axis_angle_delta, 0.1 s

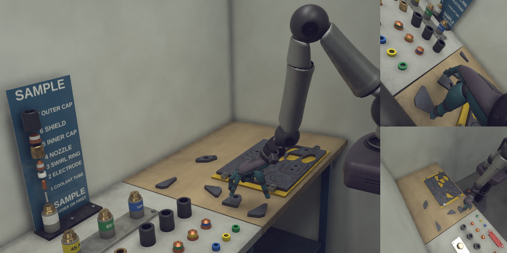R 436 156 60, 1 0 -100, 95 32 1, 96, tips 15 -12 123, 23 106 124, 6 106 125, -10 40 66, -22 39 59. Base. Camera -159 1220 723, 58 -75 -33, -80 -59 -6

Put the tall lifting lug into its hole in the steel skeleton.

position: 1.7 -0.3 0.0; rotation: 0.01 -0.01 1.00 17.5; thumb: 0.0 0.0 0.0; index: 0.0 0.0 0.0; middle: 0.0 0.0 0.0; ring: 0.0 0.0 0.0; little: 0.0 0.0 0.0
base: 0.0 0.0 0.0
